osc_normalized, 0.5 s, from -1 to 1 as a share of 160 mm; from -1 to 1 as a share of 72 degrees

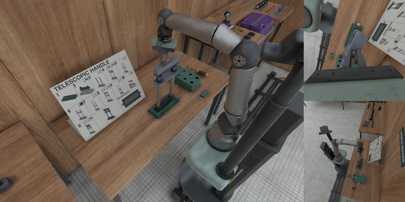R 460 38 1073, 0 0 -100, 87 49 0, 16. Base. Camera -45 653 1633, 46 -49 -74, -72 -69 0

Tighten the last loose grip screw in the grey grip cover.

[0.001, 0.002, -0.042, 0.000, 0.000, 0.000, 0.70, 0.000, 0.000, 0.000]
